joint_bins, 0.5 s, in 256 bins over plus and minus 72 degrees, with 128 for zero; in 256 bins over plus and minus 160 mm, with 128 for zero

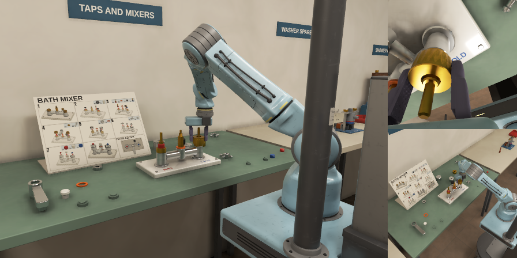R joints -36 49 -59 104 31 68 144, 566 -20 103, 0 0 -100, -45 -89 0, 47. Torso joints 532. Base. Camera -388 697 397, 80 -56 -21, -57 -82 1

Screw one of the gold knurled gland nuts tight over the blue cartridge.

125 131 123 129 130 131 142 132 128 128 128 128
